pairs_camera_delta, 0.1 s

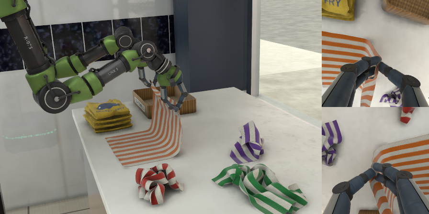R 54 -2 1488, 20 92 34, -96 25 -11, 0, tips 0 -8 145, 12 3 146, -12 4 145. L -40 -94 1732, 20 92 34, 88 -32 36, 0, tips 0 10 144, 12 1 145, -12 -2 146. Base. Camera 644, -5 -95 -30

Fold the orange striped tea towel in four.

R: position x=-16 y=+19 z=+0 rotation rx=-1.5 ry=-1.7 rz=+3.8 thumb thumb_x=+0 thumb_y=+23 thumb_z=-14 index index_x=+0 index_y=-19 index_z=-10 middle middle_x=+0 middle_y=-17 middle_z=-9 | L: position x=-17 y=+22 z=+0 rotation rx=-1.1 ry=-0.5 rz=+3.5 thumb thumb_x=+0 thumb_y=-20 thumb_z=-11 index index_x=+0 index_y=+15 index_z=-8 middle middle_x=+0 middle_y=+17 middle_z=-9 | base forward=+0 left=+0 turn_left=+0.0
